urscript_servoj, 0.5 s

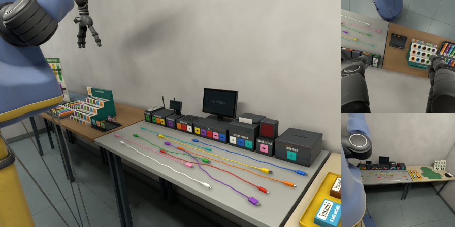R joints 130 0 -106 97 -69 37 98, 638 218 578, 0 0 -100, 0 100 0, 152, tips 0 -92 177, 15 90 178, -15 90 178. Torso joints 883. Base. Camera -369 -1119 570, 77 56 -31, 57 -82 -9
servoj([2.2643, 0.0034, -1.8528, 1.6941, -1.1985, 0.6519, 1.7158])
rq_move(0)
set_thumb([0.000, -0.092, 0.177])
set_index([0.015, 0.090, 0.178])
set_middle([-0.015, 0.090, 0.178])
set_torso([0.883])
set_base([0.000, 0.000, 0.0000])

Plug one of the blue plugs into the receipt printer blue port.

servoj([2.2229, 0.0680, -1.8897, 1.7696, -1.1781, 0.5545, 1.7265])
rq_move(40)
set_thumb([0.000, -0.076, 0.176])
set_index([0.015, 0.073, 0.178])
set_middle([-0.015, 0.073, 0.178])
set_base([0.000, 0.000, -0.0005])
